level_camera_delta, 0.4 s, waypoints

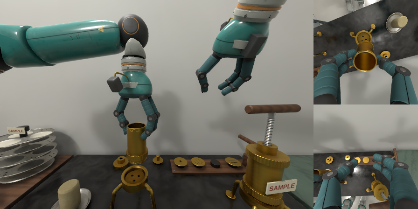R 159 -7 288, 0 76 65, 100 -1 1, 35, tips 0 -26 145, 12 25 147, -12 25 147. L -55 105 264, 0 100 0, -93 0 36, 41, tips 0 29 145, 12 -29 146, -12 -29 146. Camera 292, 0 14 99, 100 0 0

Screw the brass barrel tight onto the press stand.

R533481508507499500499t500500500i500500500m500500500 L511501495499494500485t500476491i500519494m500520494
